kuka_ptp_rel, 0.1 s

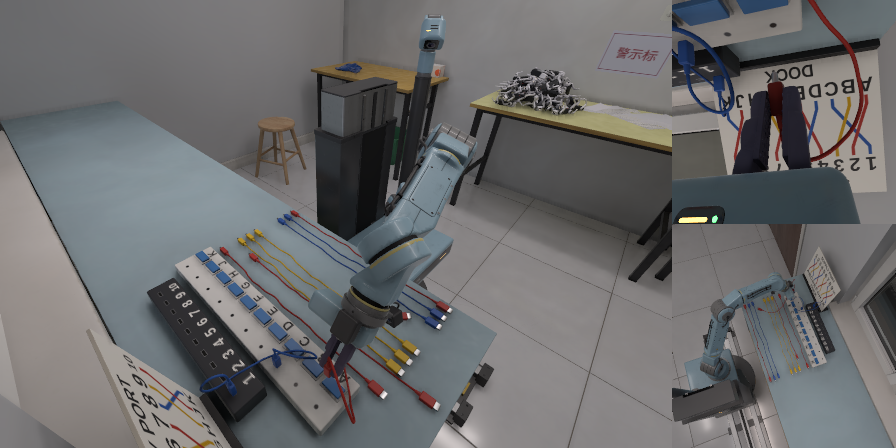R joints 42 33 -35 72 -7 53 3, 320 -610 114, 0 -59 -81, 100 4 -3, 11. Torso joints 176. Base. Camera 478 -782 555, -55 58 -60, 72 70 2

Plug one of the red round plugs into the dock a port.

PTP_REL {A1 0.36, A2 1.36, A3 -0.03, A4 -0.13, A5 0.85, A6 -1.75, A7 1.19}
GRIP(0.0)
